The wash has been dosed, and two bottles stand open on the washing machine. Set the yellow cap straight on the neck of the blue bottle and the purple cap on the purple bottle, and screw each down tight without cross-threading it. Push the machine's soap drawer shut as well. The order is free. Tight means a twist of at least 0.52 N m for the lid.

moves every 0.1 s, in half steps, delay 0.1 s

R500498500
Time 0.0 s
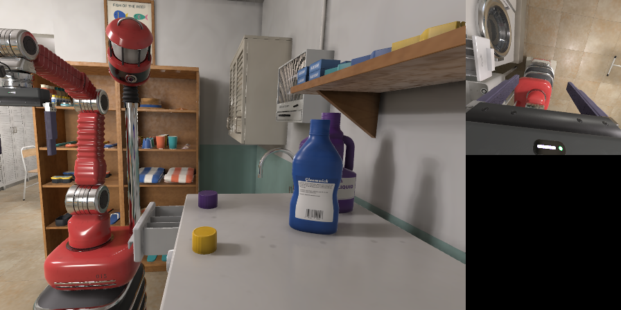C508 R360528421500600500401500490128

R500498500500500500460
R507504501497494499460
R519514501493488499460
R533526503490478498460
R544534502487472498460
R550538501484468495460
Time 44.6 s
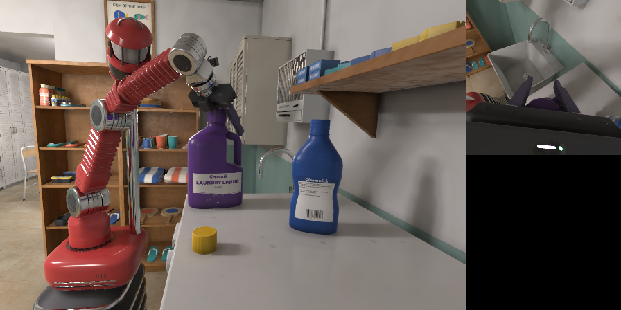C508 R502511454542569558581501441057

R526514484506538494500
R524514481506540494500
R524514481505540493500
R523514479505540493500
R520514478505540493500
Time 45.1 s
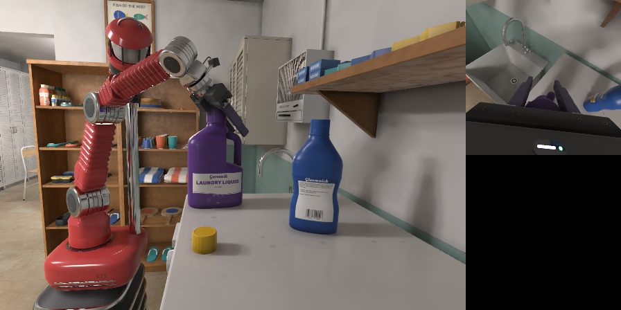C508 R508511448560569539554500416057

R517514477503540494500
R516514475502538492500
R515514476502538492500
R514514475502540492500
R511514474501540493500
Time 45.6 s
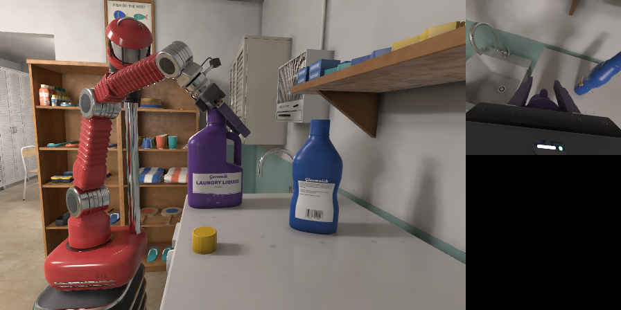C508 R511511441570570517524501403057

R508514473501540493500
R507514474500540491500
R506514472500538491500
R504516473500538491500
R503518471497538490500
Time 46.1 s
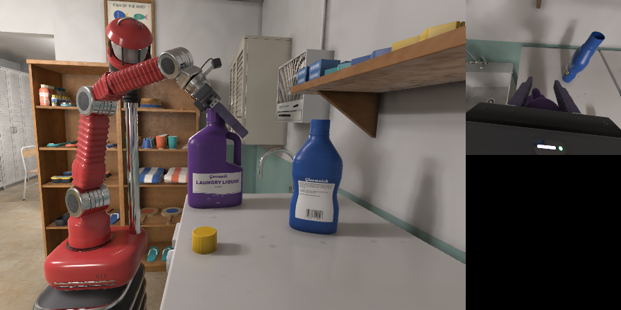C508 R511512435571570495493500400057

R501518472497538490500
R500520470496538488500
R498522471494538489500
R498524471492538489500
R496526471492538489500
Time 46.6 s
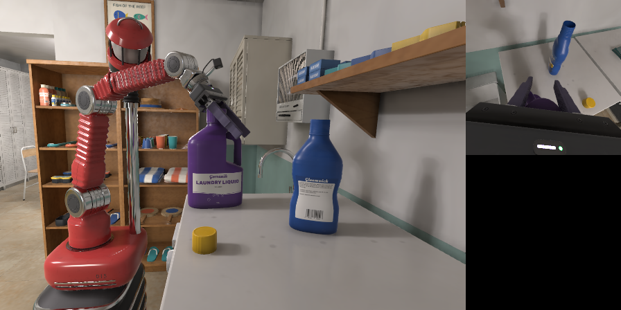C508 R509512428566570472460501408057

R495528469492540489500
R494528467490540490500
R492530468487540489500
R489530467485542490500
R489530467485540490500
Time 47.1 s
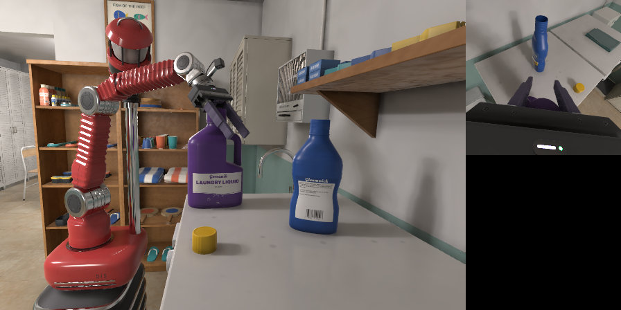C508 R506512422554570452433501426057

R496530475485528490500
hold
R506530486
R507530487485506492500
hold
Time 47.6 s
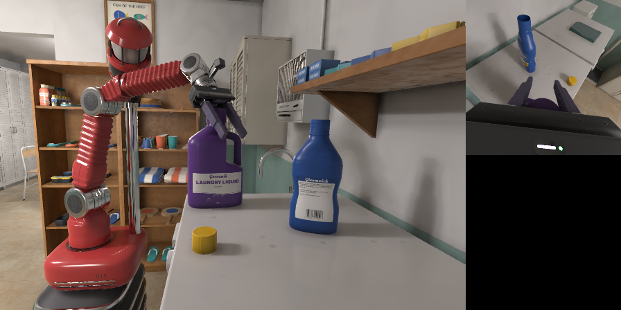C508 R503512420545569444422501438057

R507530487
R508532485485506492500
R506534481484512491500
R501536477482518492500
R495536473480528492500
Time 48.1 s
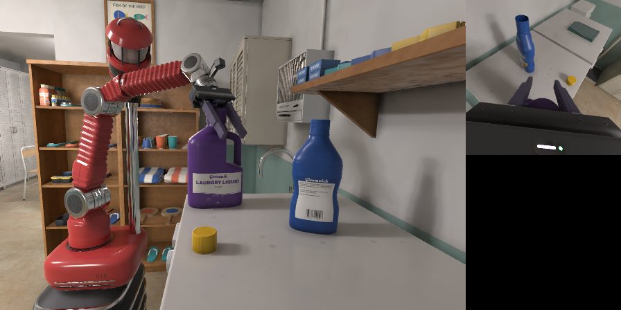C508 R503512419544569443420501440057

R487536471480538492500
R482534471478542493500
R481534472478542493500
R480534475477544494500
R478534475478544496500
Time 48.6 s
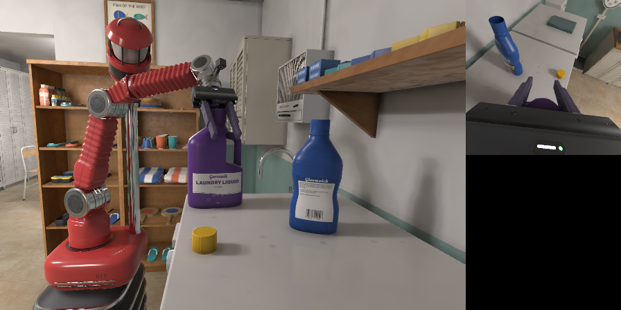C508 R497512416526569433407500464057

R477532478477544499500
R476532481477544499500
R475532484476544501500
R475532484477544503500
R475532484478544505500
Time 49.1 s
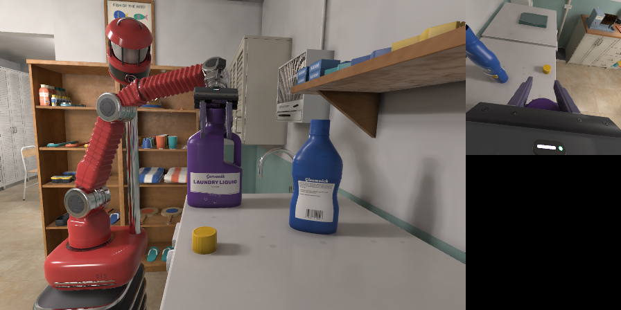C508 R490512415503569427400500496057

R477532487478542505500
R487532489479530507500
hold
hold
hold
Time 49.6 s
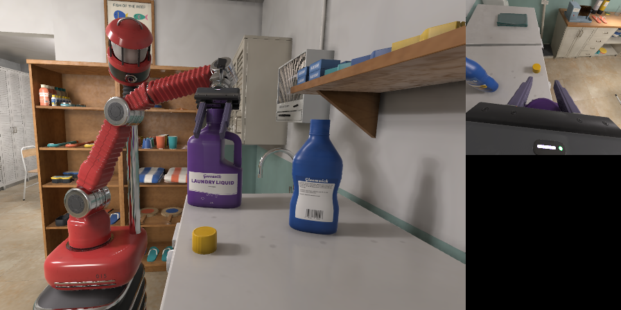C508 R486512415489569428401500515057

R502524490485508506500
R502516495491506505500
R501508497495506503500
R502502499498504501521
R502500499500504500500
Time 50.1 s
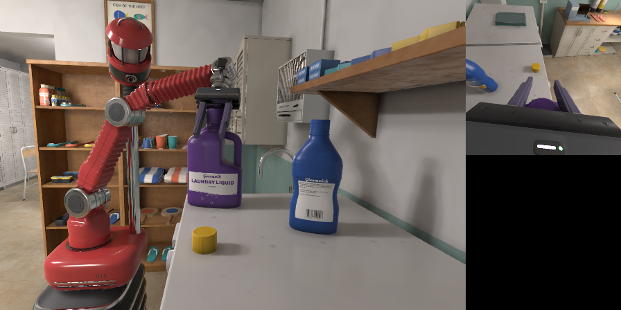C508 R486512415488570429401500517057

R500496500
R500490500
R500488500498502501525
hold
R498488501
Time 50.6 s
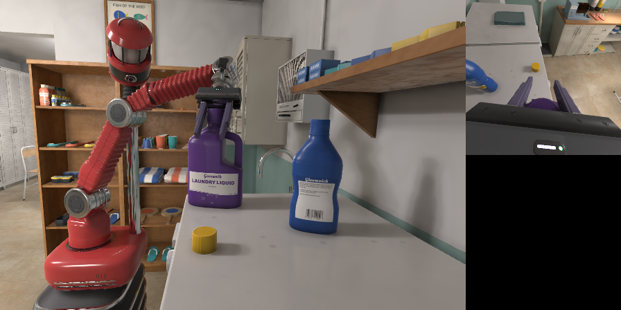C508 R486511415487569429402500518061

hold
hold
hold
hold
R504496500500494500500
R509492500498488501500
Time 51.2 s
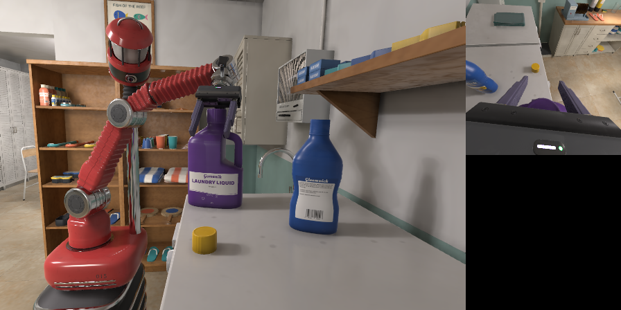C508 R486511415487569429402500518082

R514486504496480500500
R520482508495474498500
R520478512491470500500
R520478517488468499500
R518478522486466499500
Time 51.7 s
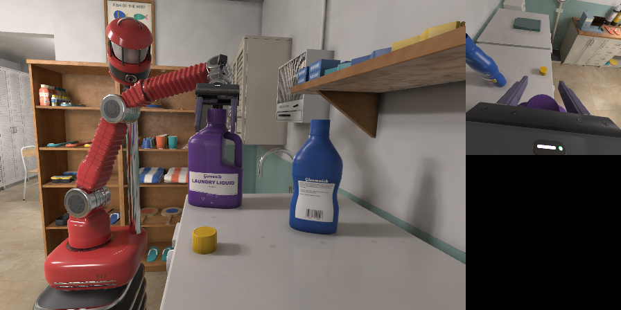C508 R490507417502565424400500497082

R517476523483466498500
R514478526482468496500
R509478529481470494500
R504482529480470492500
R502484526482470492500
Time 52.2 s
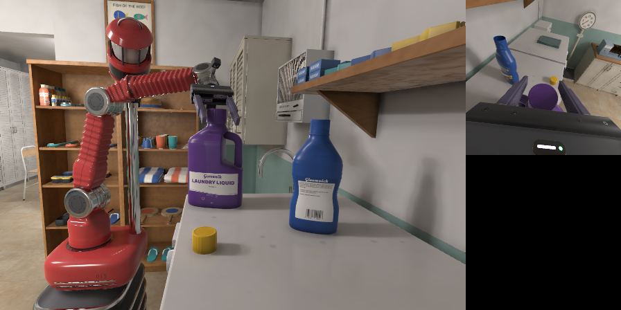C508 R494502424527552419405500468082

R502486526482470492500
R500488525482470492500
R498490522484468491500
R496492518485468490500
R497494515487468489500
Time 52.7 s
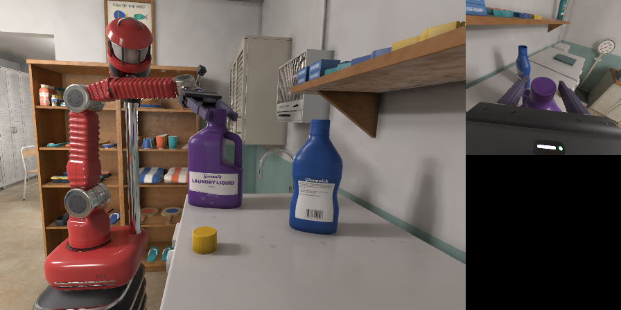C508 R494499430553535423418500443082

R499494514487468489500
R500496509490466490500
R502498508494466492500
R501498506496470493500
R501498506498478496500
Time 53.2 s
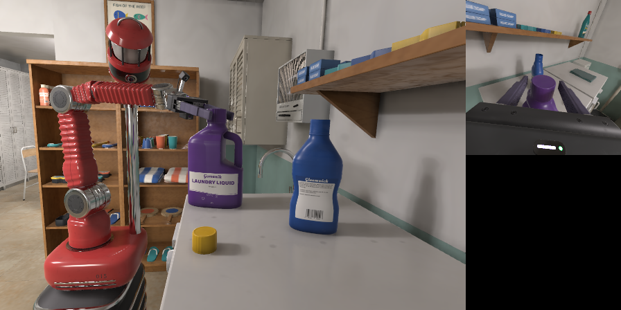C508 R494499433577522440438500421082

R502498504499484498500
R501496502500490500500
R500496500500496500500
hold
hold
